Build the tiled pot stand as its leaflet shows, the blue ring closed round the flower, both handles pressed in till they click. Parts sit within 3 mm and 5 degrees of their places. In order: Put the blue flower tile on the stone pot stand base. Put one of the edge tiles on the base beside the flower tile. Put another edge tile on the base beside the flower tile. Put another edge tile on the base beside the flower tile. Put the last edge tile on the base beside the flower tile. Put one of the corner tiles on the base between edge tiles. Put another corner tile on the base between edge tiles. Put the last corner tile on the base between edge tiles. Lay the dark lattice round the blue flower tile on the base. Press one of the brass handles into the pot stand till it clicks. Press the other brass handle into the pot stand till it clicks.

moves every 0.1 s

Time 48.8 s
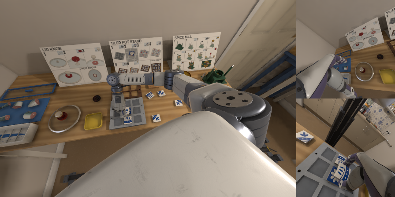C557 R457649322501600500515499401048t515515624i524577626m507577626r490543556l478542551e531593341 L375552288500600500559500419096t515512623i521394624m504394625r487393622l472396602e367544200 E465557

R458511501501496500500
R469512501
R484508500e482497496
hold
hold
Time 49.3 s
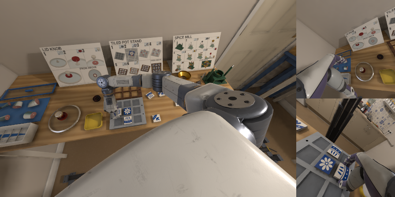C557 R446653322501600500517500402048t515515624i524577626m507577626r490543556l478542551e516593338 L375552288500600500559500419096t515512623i521394624m504394625r487393622l472396602e367545200 E465557

R501500501500499501500
hold
hold
hold
hold
R500503500500501500500
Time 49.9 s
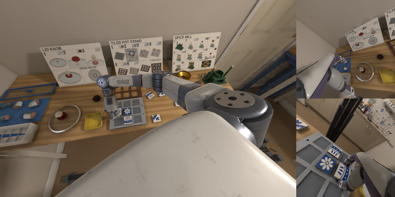C557 R446653322500600500518500402048t515515624i524577626m507577626r490543556l478542551e516593338 L375552288500600500559500419096t515512623i521394624m504394625r487393622l472396602e367545200 E465557

R500506500t502512499i499494499
R500506500
R500504500
hold
hold
